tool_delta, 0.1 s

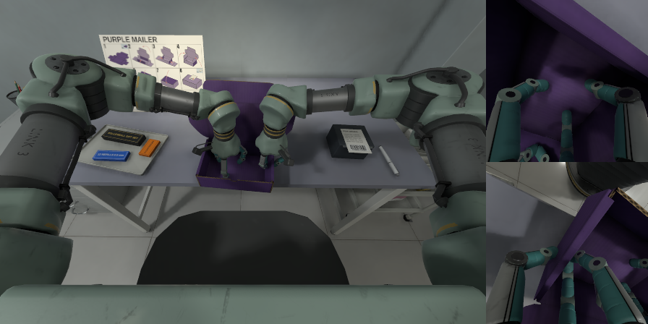R 84 499 367, -1 100 0, -100 -1 9, 9, tips 0 -24 144, 4 5 147, -6 5 146. L -53 522 379, 1 100 0, -80 1 60, 64, tips 0 40 147, 33 -21 146, -36 -21 147. Base. Head 0 53. Camera 1290, 0 80 60, 100 0 0

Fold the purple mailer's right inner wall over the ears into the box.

R500497502501500500514t500517491i472481475m528482476 L502502508499501500502t500501500i503501501m499503501 B500500500
